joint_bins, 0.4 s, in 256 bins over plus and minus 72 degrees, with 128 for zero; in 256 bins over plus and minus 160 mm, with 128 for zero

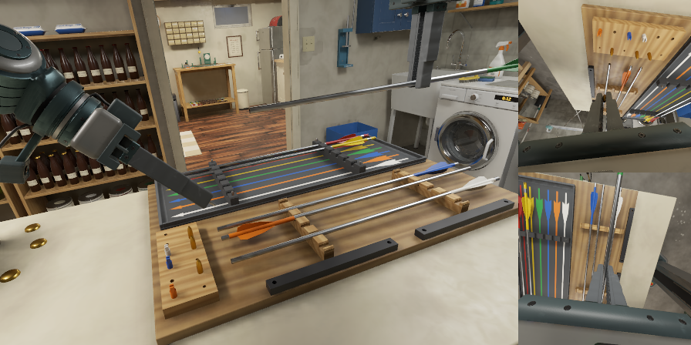R joints 143 60 -125 108 -63 95 143, 503 -400 285, -1 0 -100, -98 21 1, 8. L joints 112 35 -116 103 -36 47 134, 559 15 177, -17 -66 -73, 98 -4 -20, 7. Torso joints 712. Base. Camera 202 128 373, 78 -47 -42, -54 -84 -7

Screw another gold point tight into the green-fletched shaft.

128 128 128 128 128 128 128 0 121 133 129 122 169 128 168 1 128 128 128 128
